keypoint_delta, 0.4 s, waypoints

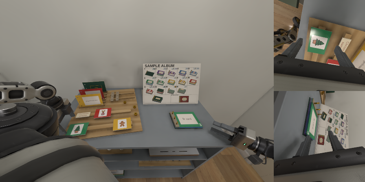R 406 436 265, -70 19 69, -26 -96 -1, 50. L -352 413 274, 0 100 0, -14 0 99, 92. Base. Camera 504, 0 60 80, 100 0 0

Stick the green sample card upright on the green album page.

L500556503501501498499499498
